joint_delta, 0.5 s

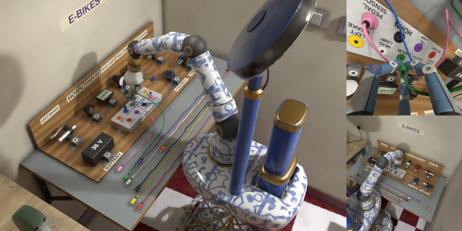R joints 23 36 21 86 3 62 -98, 570 -20 96, -1 26 -97, 0 97 26, 7, tips 0 -16 146, 8 4 145, -9 6 145. Torso joints 505. Base. Camera -337 1016 1387, 38 -58 -72, -84 -54 -1

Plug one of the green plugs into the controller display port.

R500500500501500497500493t500516492i482490488m517489488 B500500500
